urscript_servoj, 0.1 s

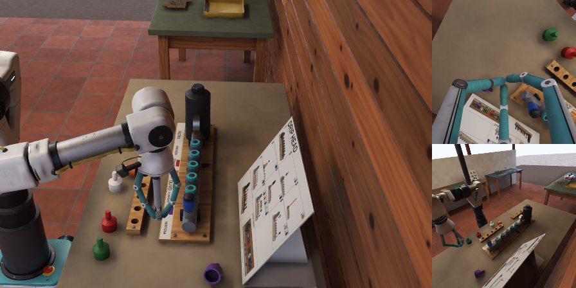R joints 126 62 -107 79 -79 101 98, 566 -417 222, 0 1 -100, -12 99 1, 4, tips 0 -4 198, 10 5 200, -9 5 200. Torso joints 266. Base. Camera 694 -1283 1024, 0 83 -56, 100 1 2
servoj([2.1947, 1.0894, -1.8719, 1.3799, -1.3824, 1.7658, 1.7184])
rq_move(249)
set_thumb([0.000, -0.004, 0.198])
set_index([0.010, 0.005, 0.200])
set_middle([-0.009, 0.005, 0.200])
set_torso([0.266])
set_base([0.000, 0.000, 0.0000])

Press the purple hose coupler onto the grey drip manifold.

servoj([2.1952, 1.0905, -1.8722, 1.3808, -1.3839, 1.7660, 1.7181])
rq_move(250)
set_thumb([0.000, -0.003, 0.198])
set_index([0.009, 0.005, 0.200])
set_middle([-0.009, 0.005, 0.199])
set_base([0.000, 0.002, -0.0003])
